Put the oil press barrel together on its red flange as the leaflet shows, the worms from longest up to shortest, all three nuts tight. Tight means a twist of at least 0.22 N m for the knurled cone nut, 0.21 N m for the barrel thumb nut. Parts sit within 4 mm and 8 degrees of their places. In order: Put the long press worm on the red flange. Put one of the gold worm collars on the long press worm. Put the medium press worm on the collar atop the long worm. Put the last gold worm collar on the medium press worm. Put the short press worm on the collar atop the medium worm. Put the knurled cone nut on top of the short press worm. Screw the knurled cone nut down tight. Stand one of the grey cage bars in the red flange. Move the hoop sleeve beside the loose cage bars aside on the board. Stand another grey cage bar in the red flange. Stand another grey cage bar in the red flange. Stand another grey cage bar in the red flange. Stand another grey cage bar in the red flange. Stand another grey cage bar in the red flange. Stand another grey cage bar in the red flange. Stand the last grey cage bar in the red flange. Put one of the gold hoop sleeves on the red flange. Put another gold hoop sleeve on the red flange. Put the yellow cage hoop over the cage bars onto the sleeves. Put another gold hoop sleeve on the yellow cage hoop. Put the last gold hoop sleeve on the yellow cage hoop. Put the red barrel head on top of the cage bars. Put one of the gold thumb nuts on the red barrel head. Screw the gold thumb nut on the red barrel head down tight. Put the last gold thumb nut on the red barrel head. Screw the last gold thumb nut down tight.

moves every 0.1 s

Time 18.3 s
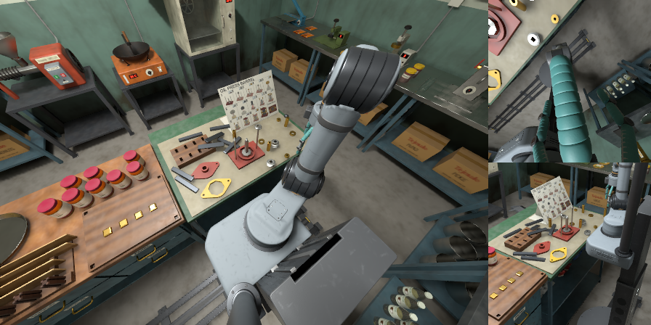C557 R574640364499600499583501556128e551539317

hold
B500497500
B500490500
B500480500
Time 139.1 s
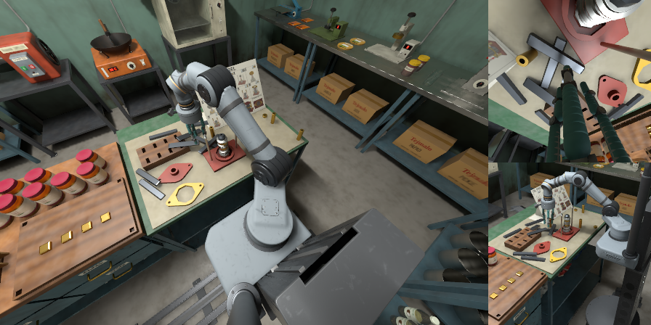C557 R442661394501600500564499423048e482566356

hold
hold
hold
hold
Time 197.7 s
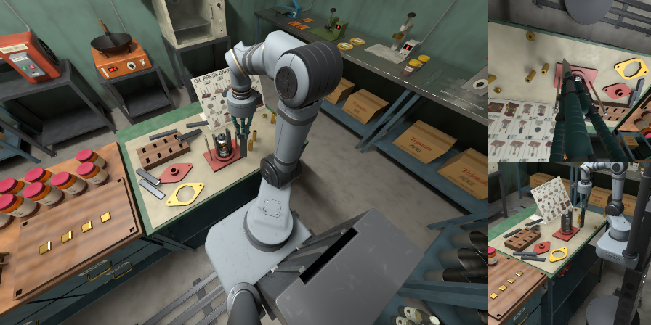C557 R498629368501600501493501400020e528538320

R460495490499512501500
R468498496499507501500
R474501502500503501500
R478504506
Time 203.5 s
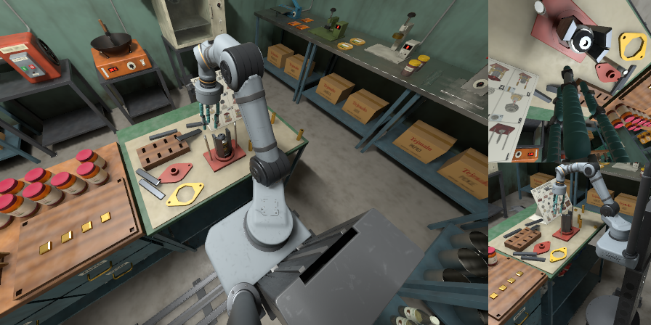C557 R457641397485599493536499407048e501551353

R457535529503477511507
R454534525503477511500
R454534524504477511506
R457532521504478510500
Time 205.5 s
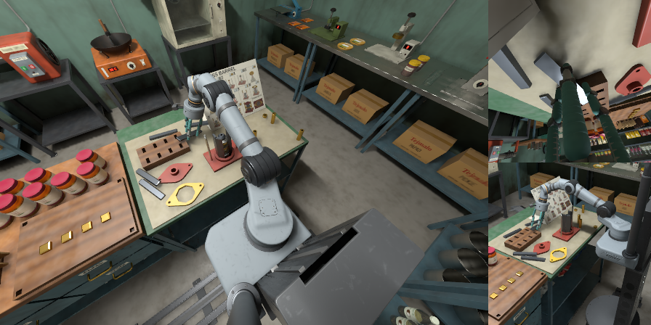C557 R424674412468594486575516436057e479586375

R499504499
hold
hold
R500500500500500500478
hold
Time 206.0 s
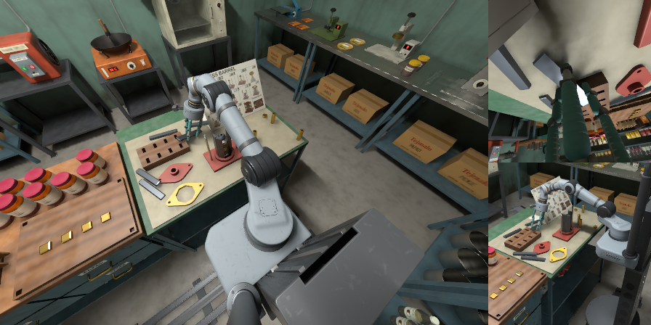C557 R424675412468594486575517436057e478587375

hold
hold
hold
hold
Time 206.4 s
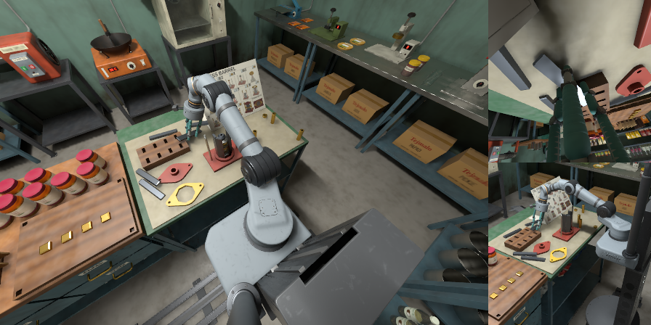C557 R424675412468594486575516436048e478587375

hold
hold
hold
hold
R500496500
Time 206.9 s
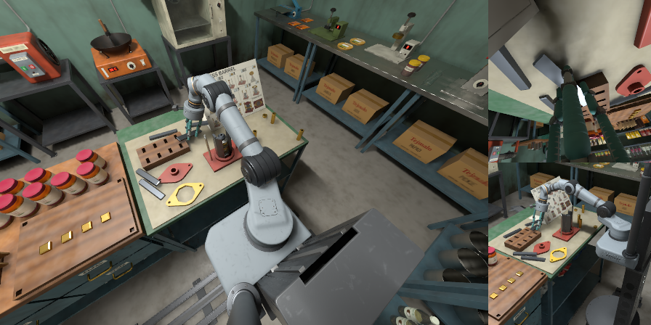C557 R424675412468594486575516436047e478587375

R501491499500500499500
R504487499
R507487498e508493498
R508488499
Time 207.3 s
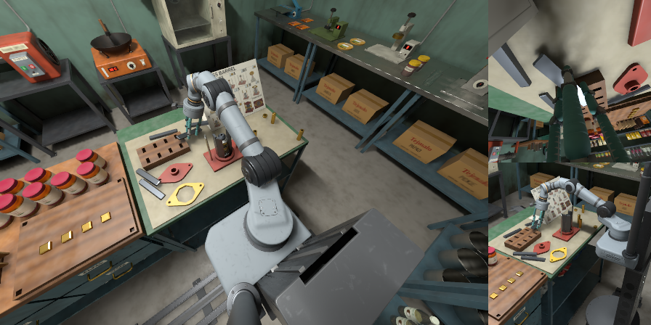C557 R426671411469594487575516436047e480584374

R508490499
R505494499
R502497499
hold
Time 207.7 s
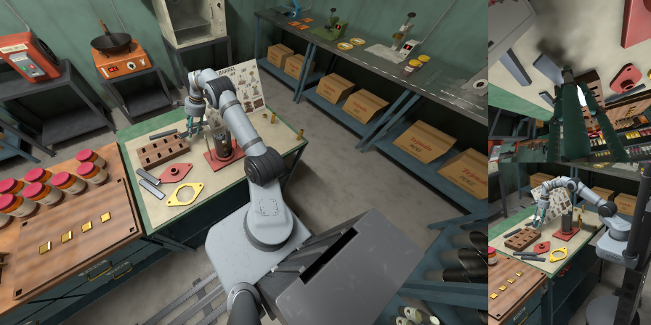C557 R428669411469594486575516436047e482582374

hold
hold
R508498497502500497500
R517498493503499493500
R526498490505498489500
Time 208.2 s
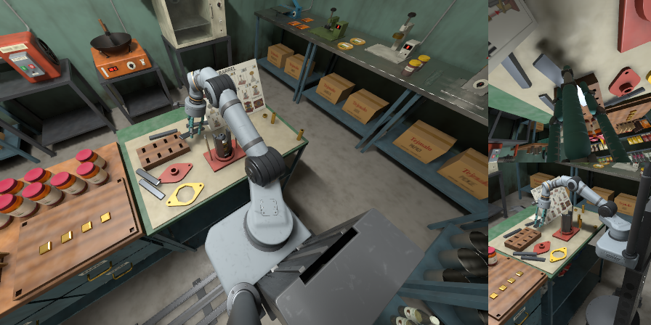C557 R431669410474596489576514437047e483579372

R531499488506498485500
R531502488507498483500
R528504489507497484500
R522507491504498490500
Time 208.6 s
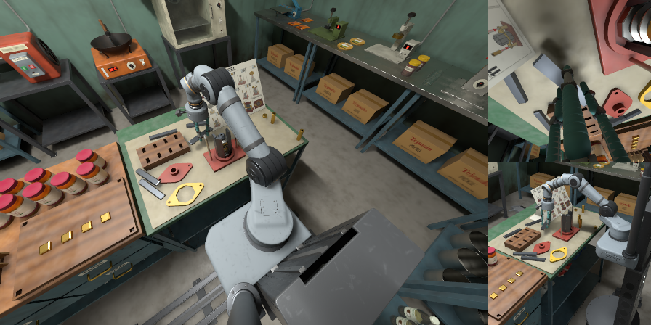C557 R444670405496600499580503440047e481571365

R517509493
R511511496500500499500
R505511498
R500507498
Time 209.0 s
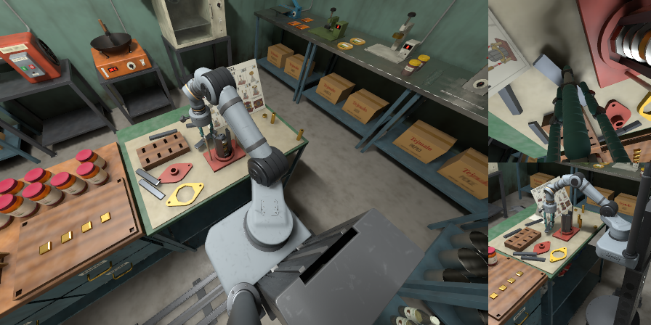C557 R449675403500600500581500441047e482571364

hold
hold
hold
hold
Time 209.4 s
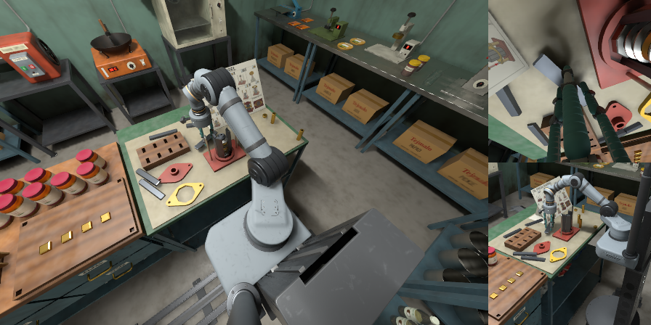C557 R449676403500600500581500441047e482571364

R500499500
R501501500
R501503500
R500504500
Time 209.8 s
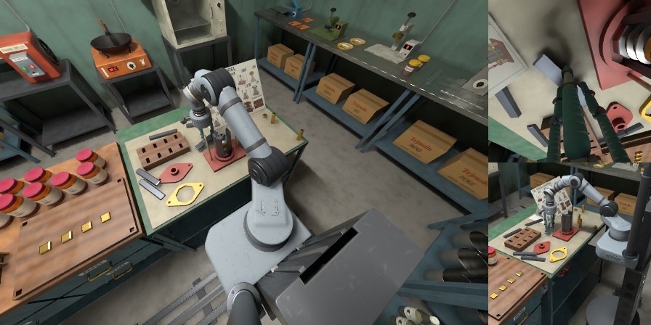C557 R449677403500600500581500441047e482572365

R500504500
R500504500
R501504500
R501504500
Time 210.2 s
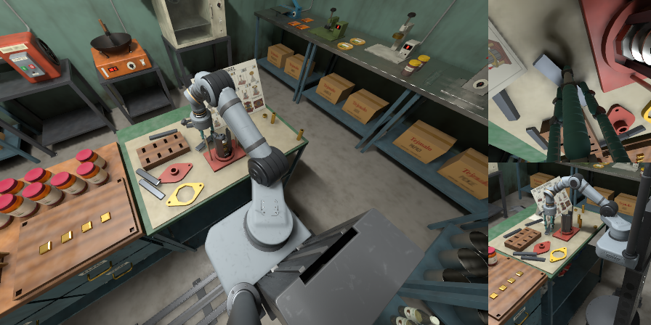C557 R449679403500600500581500441047e482573365

R500504500
R500504500
R500503500
R500498499
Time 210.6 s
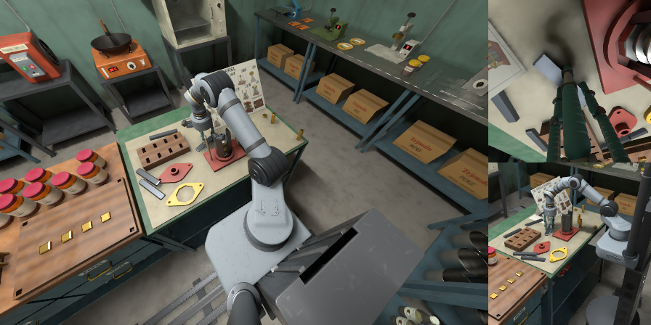C557 R449681404500600501581501441047e481574366

hold
hold
hold
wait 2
R500500500500500500514
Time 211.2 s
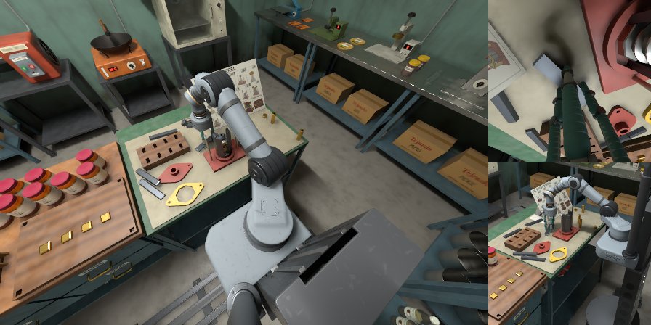C557 R449681403500600500581500441047e481574366

R500500500500500500510
hold
hold
R501500500
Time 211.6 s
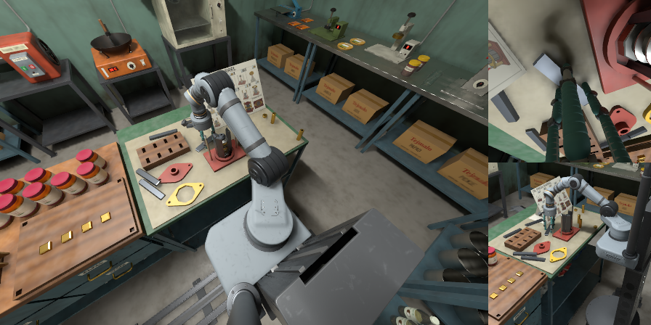C557 R449681403500600500581500441057e481574366

hold
hold
R500499500
R500497500
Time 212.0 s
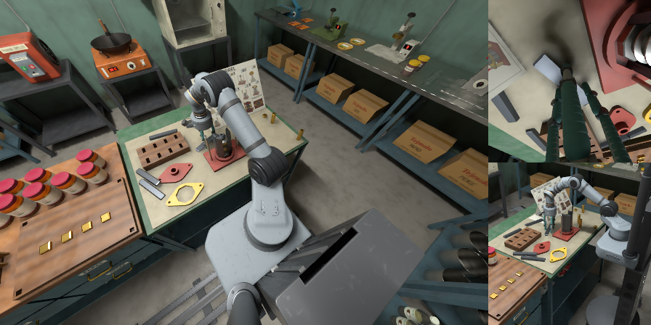C557 R449681403500600500581500441057e481574366

R500493500
R500488500
R500484500
R500484500
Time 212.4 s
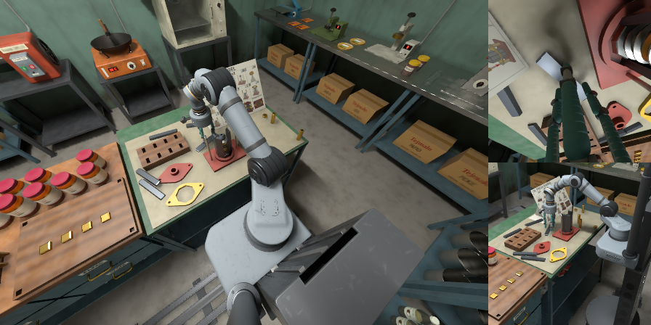C557 R449675404500600500581500441057e482571365

R500487500
R500492499
hold
hold
hold
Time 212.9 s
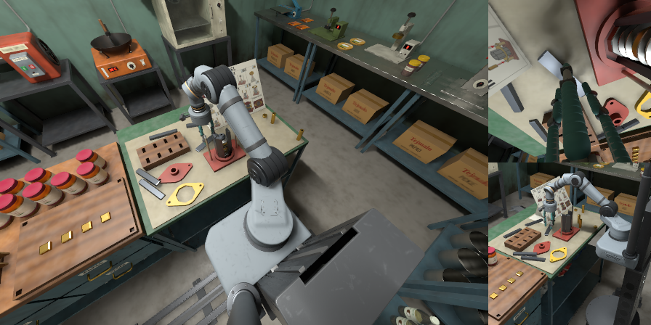C557 R449672403500600500581500441057e483569364

hold
hold
R496499494500506500500
R492499488500513500495
R489498481500521500500
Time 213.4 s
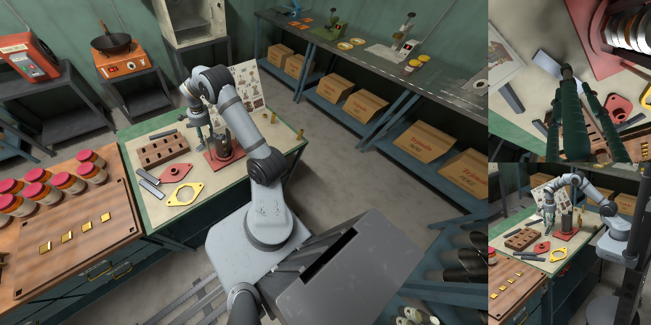C557 R447672400500600500572500431055e482568362

R488498477500527500492
R488499477500527500500
R489500480500523500500
R491501485500514500500
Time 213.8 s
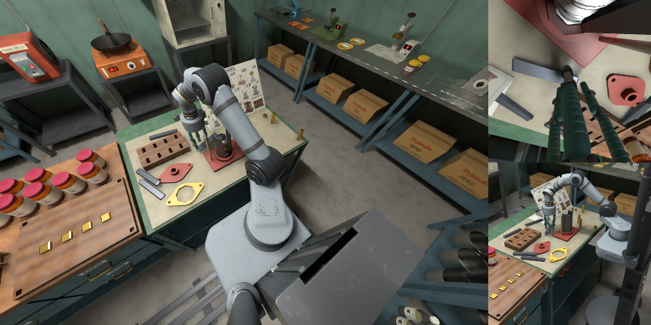C557 R442671391500600501542500409049e479565357

R494502488
R497502493
hold
hold
hold
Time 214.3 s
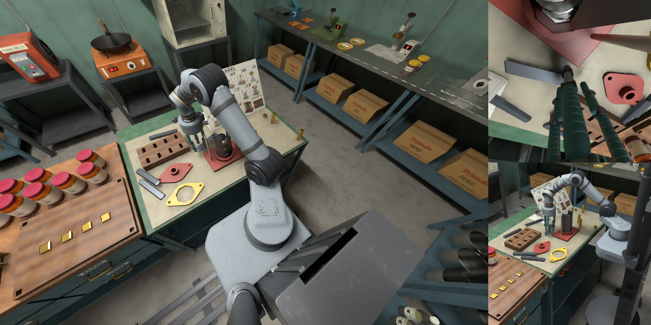C557 R441672388500600500541500409049e477564355

hold
R494504502
R489508505
R489513505499501500500
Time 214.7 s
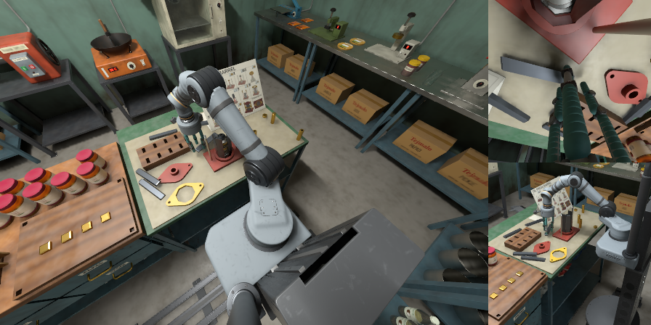C557 R439674389500600500541500409049e475566356

R493514504
R496513501
R499511500
R499509500
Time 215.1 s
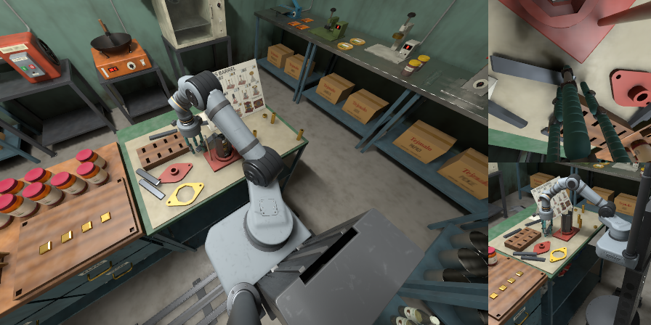C557 R437680390500600499540499408049e472571358

R500506500
hold
hold
R500500500
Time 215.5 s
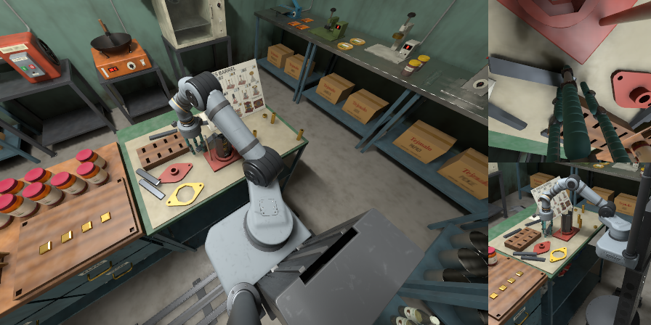C557 R437681390500600500540500408049e472571359

R500501500500500500480
hold
hold
hold
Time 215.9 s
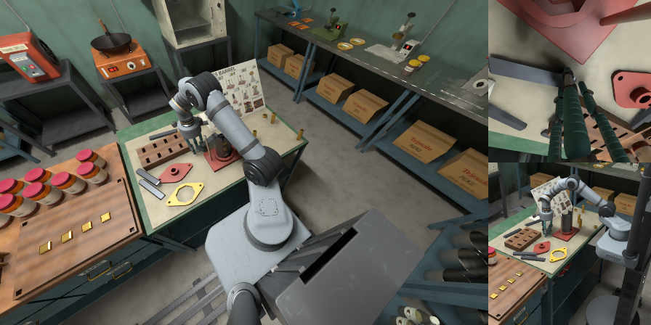C557 R437681390500600500540500408039e472571359

hold
hold
hold
hold
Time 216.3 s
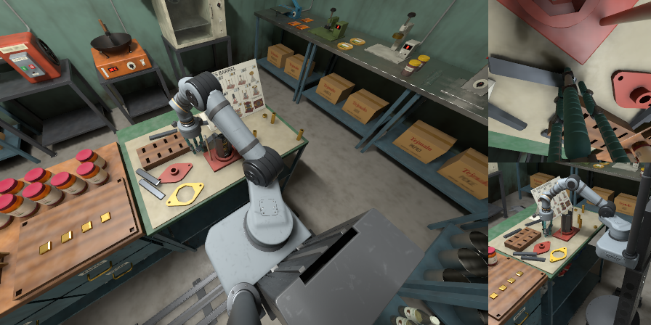C557 R437681390500600500540500408038e472571359

R501493500
R502485501501499499500
R504475505
R506470507501500499500
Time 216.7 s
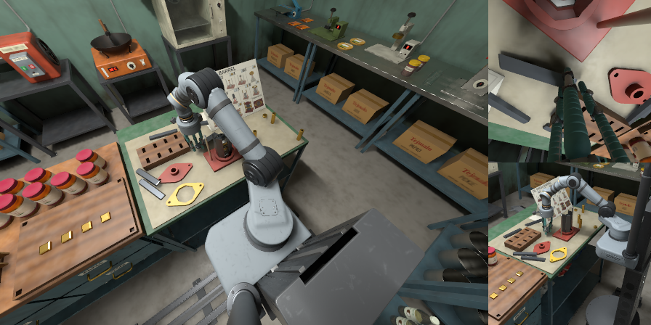C557 R438674391501600500541500409038e474568358

R508468511
R511467514501500499504
R513469518
R515472519501500499505
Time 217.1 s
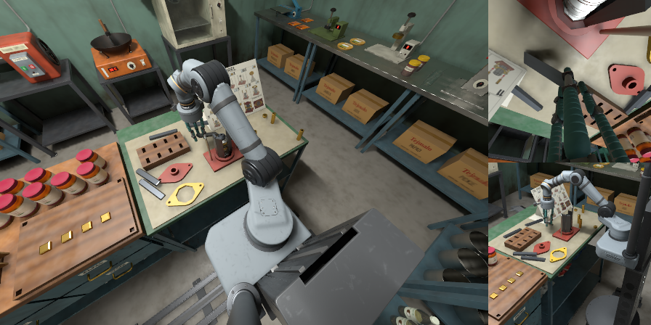C557 R443660398501600501541500409039e479563357

R517476522502500499500
R518479524
R519483524
R518487524501500499500
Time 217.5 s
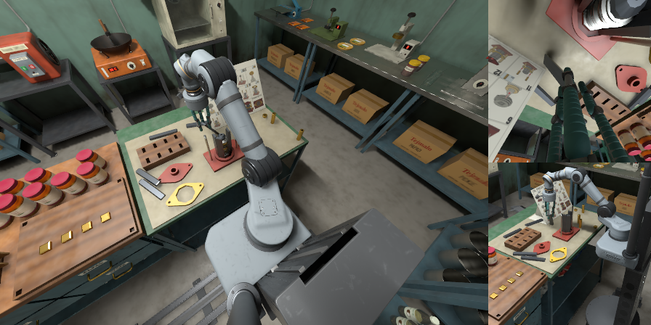C557 R450652408501600502541501409039e483562360

R515492520
R510496514
R505499507
hold
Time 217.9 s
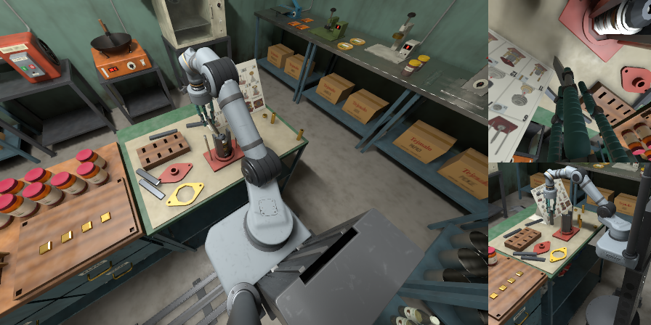C557 R454650413502600503541502409039e485563363

hold
hold
hold
R500499500
hold
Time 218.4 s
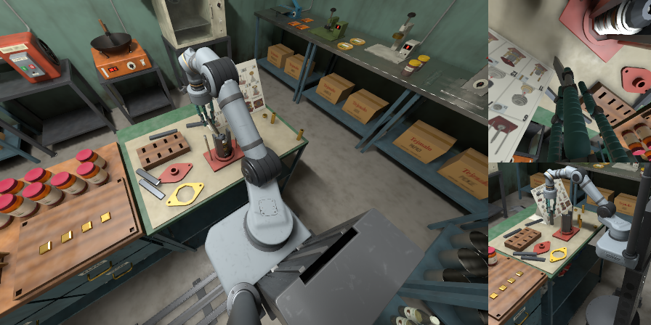C557 R454650413502600503541502409039e485563363

hold
hold
R500500500500500500515
R500500500500500500508
hold
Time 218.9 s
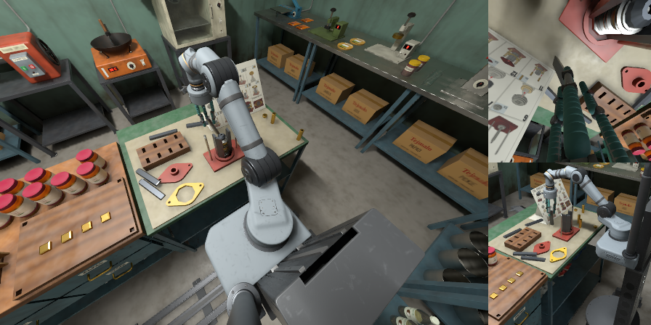C557 R454650413502600503541502409047e485563363

hold
hold
hold
hold
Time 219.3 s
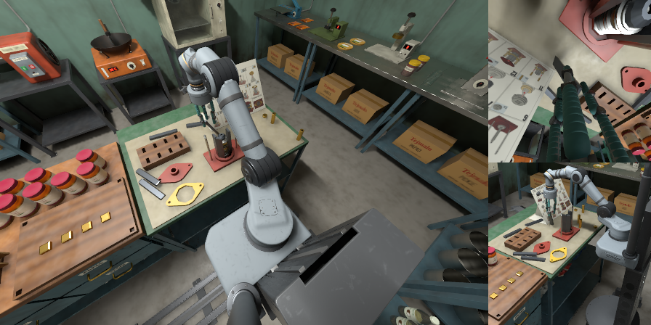C557 R454650413502600503541502409047e485563363

R504499506502500499496
R509498511503500498490
R511495513504501497500
R510492513504501497494
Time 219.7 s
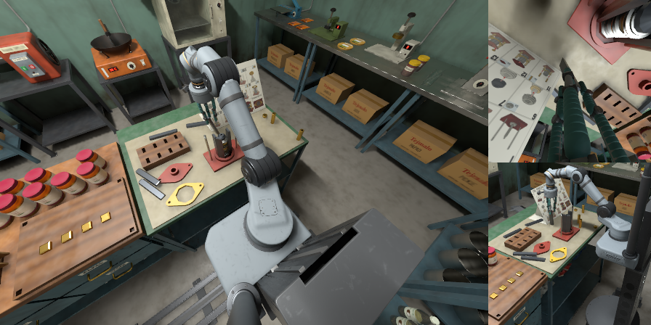C557 R457648417505600507540505409036e485563363

R508489510504500497500
R506489507503500497491
R501493502502500498500
R498497499
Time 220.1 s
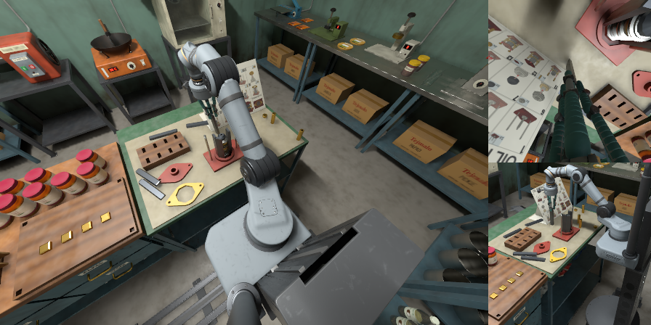C557 R459644419508599511540507409025e485562363

hold
hold
hold
R500500500500500500484
hold
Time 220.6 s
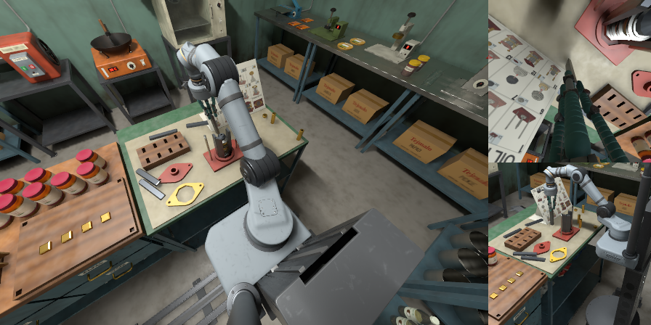C557 R458644419509599511541507409024e485562362

hold
hold
hold
hold
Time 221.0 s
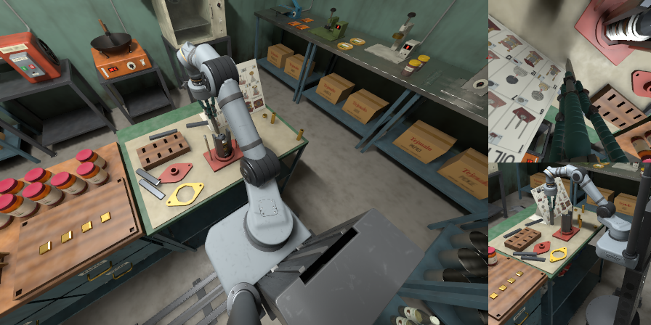C557 R458644419509599511541507409020e485562362

hold
hold
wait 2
R500493499
R499486499
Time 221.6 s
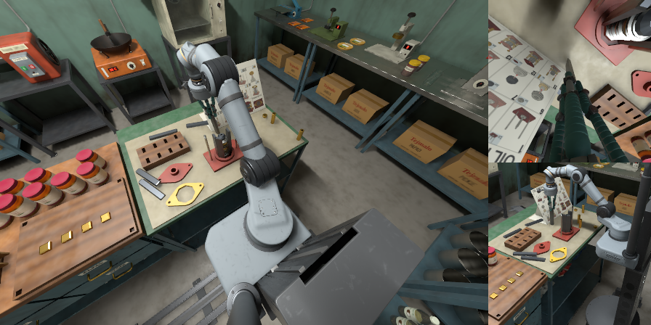C557 R459644419509599511541507409020e485562362

R499482499
R500483499501500500500
R500489499
hold
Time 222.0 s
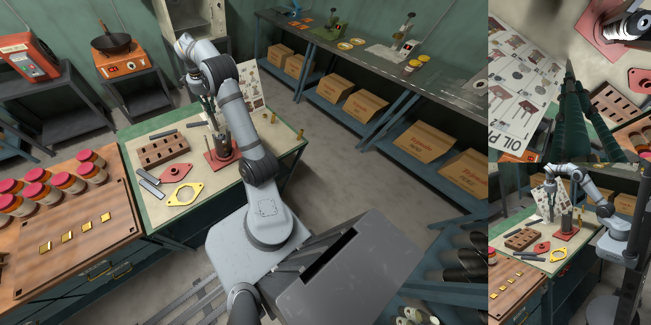C557 R458638419508599512541507409020e485560361

hold
R508496500500503501500
R518493498500508501500
R531489496500513502500
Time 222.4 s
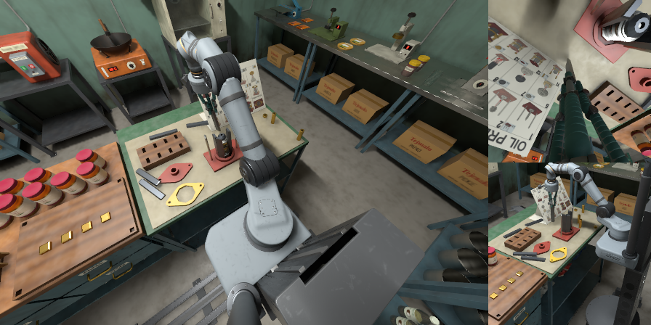C557 R462636418508599511535507407020e488559360

R539486494500516503500
R545484490499519503500
R547483485499521503500
R546483479499522503500
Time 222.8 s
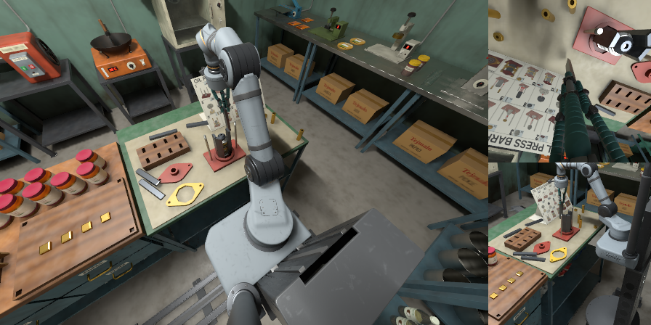C557 R480630415506599509508508401020e501551355

R545482474498523503500
R541482469498523502500
R538483466498523502500
R531482461498524503500e526487467
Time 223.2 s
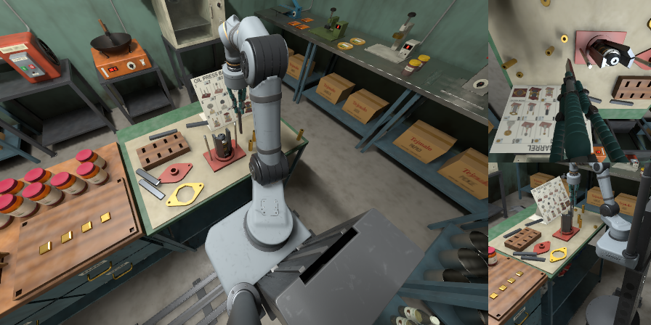C557 R496624404504600506478507403020e514543342

R521481458498526503500e521489466
R499487460497526502500
R479497465497523502500
R476514477497515501500
